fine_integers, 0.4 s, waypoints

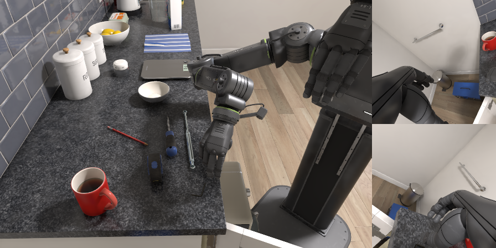R 532 -147 633, 17 6 -98, 92 34 18, 24, tips 13 21 104, 20 58 105, 5 58 105, -8 33 56, -18 33 50. L 468 -5 908, 0 0 -100, -100 0 0, 81, tips 13 10 103, 18 -89 104, 3 -90 105, -11 -90 102, -24 -88 86. Camera 893 98 1133, -55 -53 -64, -69 72 0
53164,-14745,63335,17399,24845,2240,2434,1294,2093,10449,2015,5786,10522,496,5788,10494,-807,3350,5576,-1805,3302,5010,46762,-491,90842,22233,-22178,-25,8060,1262,1034,10330,1774,-8903,10426,334,-8953,10525,-1054,-9011,10210,-2364,-8788,8574

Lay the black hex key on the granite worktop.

done
